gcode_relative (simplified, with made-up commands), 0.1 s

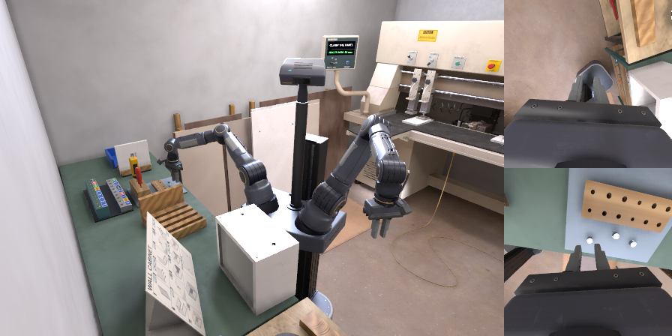R 114 -751 83, 0 0 -100, -6 -100 0, 24. L 262 458 322, 1 0 -100, 70 -71 0, 20. Base. Camera 1149 618 946, -72 -54 -43, -60 80 -1

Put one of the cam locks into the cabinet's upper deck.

T1 G91 G1 X-2.1 Y-1.7 Z-4.4
